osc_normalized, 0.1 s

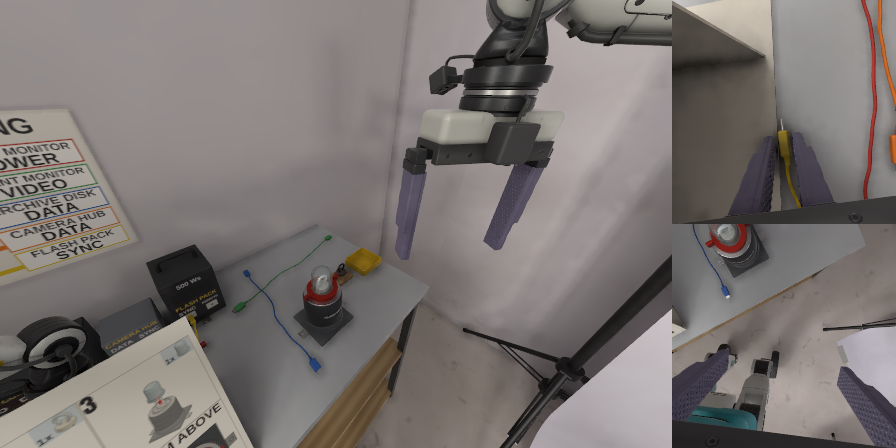R 387 -211 1210, 0 0 -100, 0 -100 0, 128. L 351 412 818, -29 11 -95, 74 66 -15, 21. Base. Camera 159 -14 1393, 85 -13 -51, -16 -99 0

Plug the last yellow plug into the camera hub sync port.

[0.000, 0.000, 0.000, 0.000, 0.000, 0.000, -1.00, 0.000, 0.000, 0.000, 0.000, 0.000, 0.000, 1.00, 0.000, 0.000, 0.000]
